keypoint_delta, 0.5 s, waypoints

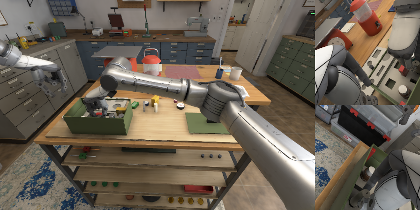R -247 373 427, -3 100 0, -100 -3 5, 4, tips 16 37 134, 17 66 136, 7 48 68, -11 46 60. L -380 257 436, 0 100 0, -51 0 -86, 10, tips 15 -32 134, 16 -70 136, 7 -47 80, -11 -44 71. Base. Head 3 36. Camera 1301, 0 59 81, 100 0 0

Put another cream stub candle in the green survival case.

R500507500495501501504501500t501518494i503482494m500500500r500499501 L500500500502500504498500496t500501500i500500500m500500500r500500500 B500500500
